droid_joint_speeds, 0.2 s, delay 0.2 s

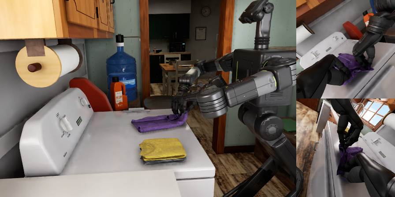R joints 57 70 -76 129 70 -36 4, 348 -151 918, 4 18 -98, 55 82 17, 0, tips 15 43 125, 22 53 126, 2 50 125, -12 47 122, -27 49 109. L joints 75 15 -96 132 18 -97 98, 340 -65 972, 24 -17 -96, -92 27 -28, 0, tips 15 -40 125, 22 -53 126, 4 -56 124, -12 -48 120, -28 -50 109. Torso joints 328. Base. Camera 593 1048 1353, -4 -96 -26, -100 5 -2

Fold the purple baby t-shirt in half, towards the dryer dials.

[0.04, 0.06, 0.08, 0.05, 0.03, 0.03, 0.06, 1.00, 0.000, 0.000, 0.000, 0.000, 0.000, 0.000, 0.000, 0.000, 0.000, 0.000, 0.000, 0.000, 0.000, 0.000, 0.000, 0.00, 0.00, 0.00, 0.00, 0.00, 0.00, 0.00, 1.00, 0.000, 0.000, 0.000, 0.000, 0.000, 0.000, 0.000, 0.000, 0.000, 0.000, 0.000, 0.000, 0.000, 0.000, 0.000, 0.000, 0.000, 0.000, 0.00]
